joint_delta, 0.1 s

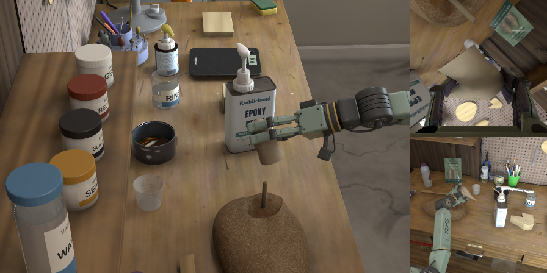R joints 98 99 -70 110 -109 44 -98, 776 -331 1108, 92 -15 -37, 38 64 67, 84. Torso joints 610. Base. Camera 971 848 1980, -5 -80 -59, -100 7 0

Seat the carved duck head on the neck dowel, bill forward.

R498403503587266470642485 B500500500
